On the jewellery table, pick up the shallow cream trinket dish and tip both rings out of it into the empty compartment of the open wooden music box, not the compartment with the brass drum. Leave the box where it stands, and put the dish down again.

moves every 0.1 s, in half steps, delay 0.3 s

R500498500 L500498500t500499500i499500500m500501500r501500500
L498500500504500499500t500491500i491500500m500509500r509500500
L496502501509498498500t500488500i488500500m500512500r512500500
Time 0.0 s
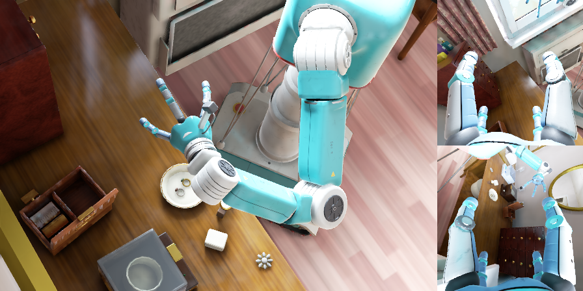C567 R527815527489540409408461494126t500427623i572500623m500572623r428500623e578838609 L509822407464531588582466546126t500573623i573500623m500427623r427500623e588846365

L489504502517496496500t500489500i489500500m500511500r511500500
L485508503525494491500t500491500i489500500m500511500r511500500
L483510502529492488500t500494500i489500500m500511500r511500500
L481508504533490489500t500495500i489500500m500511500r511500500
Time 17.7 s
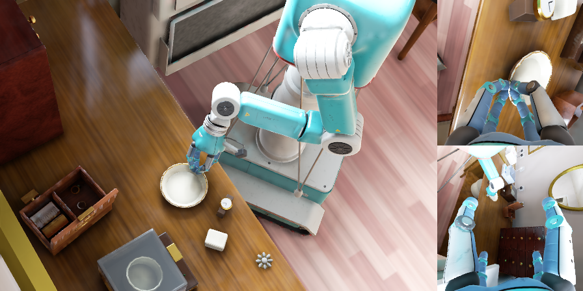C567 R527815527489540409408461494126t500427623i572500623m500572623r428500623e578838609 L529915409478585452527458413004t500508623i508500623m500491623r493500623e612873421

L500500500500500498500t501496498i483498489m502517490r509497495
Lt500500501i499500500m500501500r501500500
L502498500t500502500i501500500m500499500r498500500
Lt500503500i503500500m500497500r497500500
L501496502t500504499i503500499m500497499r496500499
L501492502t500508500i508500499m500493499r490500500
L503484505t500518500i518500499m500483499r480500500
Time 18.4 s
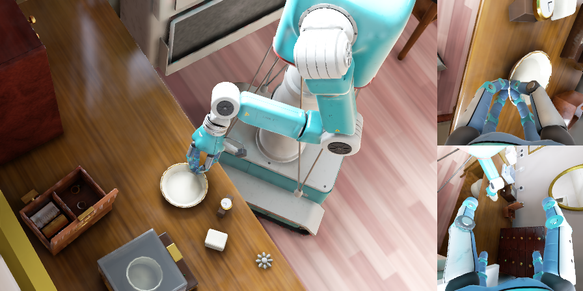C567 R527815527489540409408461494126t500427623i572500623m500572623r428500623e578838609 L529914409478585452527458413007t500510623i509500624m500489624r492500623e612874421

L506476508t500514500
L508468510t500509500i511500500m500490500r489500500
L508458510t500502500i504500501
L503446505
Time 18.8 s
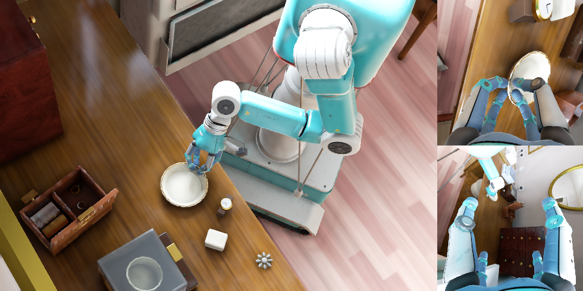C567 R527815527489540409408461494126t500427623i572500623m500572623r428500623e578838609 L530913410478585452526458413022t500518623i516500623m500483623r484500623e612874421

L497436495
L494438490
L494452490e481508510
L497470495e489506520
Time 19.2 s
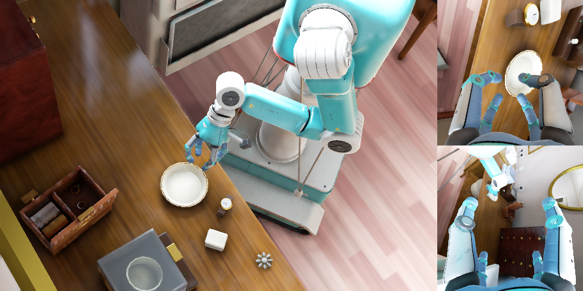C567 R527815527489540409408461494126t500427623i572500623m500572623r428500623e578838609 L531905412478585452526458413041t500527623i527500623m500473623r473500623e612874422

hold
hold
L500498498
hold
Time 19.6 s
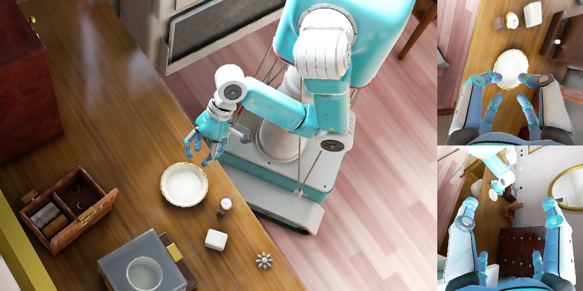C567 R527815527489540409408461494126t500427623i572500623m500572623r428500623e578838609 L530895410478585452526458413041t500527623i527500623m500473623r473500623e608875424

hold
hold
L498498500
hold
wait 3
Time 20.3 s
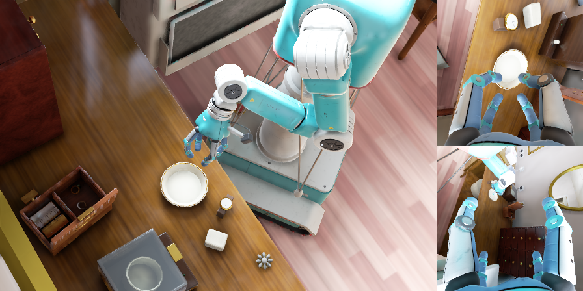C567 R527815527489540409408461494126t500427623i572500623m500572623r428500623e578838609 L530894410478585452526458413041t500527623i527500623m500473623r473500623e607876424

hold
hold
hold
hold
